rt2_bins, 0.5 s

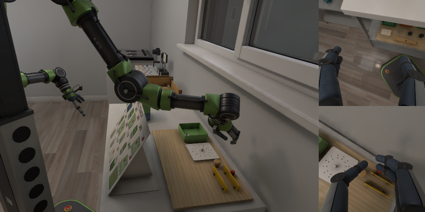R 370 -760 1039, 51 -33 -80, -24 -94 23, 16, tips 0 -17 145, 12 16 146, -12 16 147. L 360 131 947, 51 -19 -84, -60 -77 -19, 126, tips 0 75 145, 12 -74 147, -12 -74 147. Base. Camera -433 -860 1513, 80 44 -41, 50 -86 5

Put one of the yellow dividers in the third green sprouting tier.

0 116 112 123 160 123 60 222 128 128 128 128 128 128 128 128 128 128 128 128 128 128 128 0 128 128 128 128 128 128 128 128 128 128 128 128
